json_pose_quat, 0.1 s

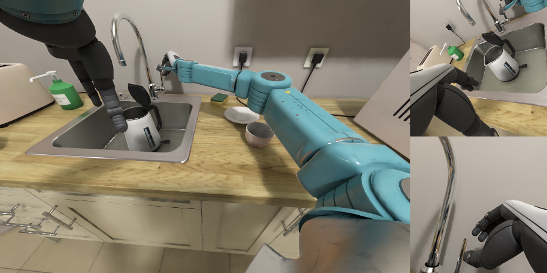R 861 -368 159, 82 13 -55, 53 -52 67, 29, tips 15 25 125, 21 68 125, 4 69 126. L 467 -72 207, 0 0 -100, -100 0 0, 96, tips 15 12 123, 21 -106 124, 4 -106 125. Camera 209 -56 313, 59 -51 -63, -66 -76 0
{"right": {"position": [0.861, -0.368, 0.159], "rotation": [0.178, 0.753, 0.457, 0.438], "gripper": 0.029, "thumb": [0.015, 0.025, 0.125], "index": [0.021, 0.068, 0.125], "middle": [0.004, 0.069, 0.126]}, "left": {"position": [0.467, -0.072, 0.207], "rotation": [0.000, 0.707, -0.707, 0.000], "gripper": 0.096, "thumb": [0.015, 0.012, 0.123], "index": [0.021, -0.106, 0.124], "middle": [0.004, -0.106, 0.125]}}

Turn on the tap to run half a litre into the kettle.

{"right": {"position": [0.867, -0.372, 0.159], "rotation": [0.181, 0.755, 0.450, 0.440], "index": [0.022, 0.069, 0.126]}}
